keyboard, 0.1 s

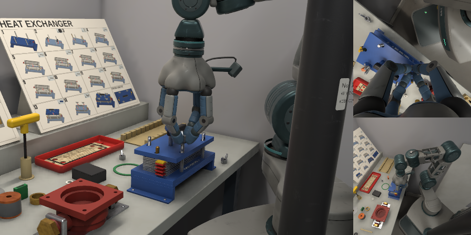R 26 243 779, 0 100 1, -58 1 -81, 11, tips 0 -15 157, 14 0 157, 0 15 157, -16 0 157. Base. Camera 369, 1 26 97, 100 -5 0

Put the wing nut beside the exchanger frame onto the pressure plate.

> a1 f2 x11 thumb 0 -2 1 index 2 0 1 middle 0 3 1 ring -3 0 1
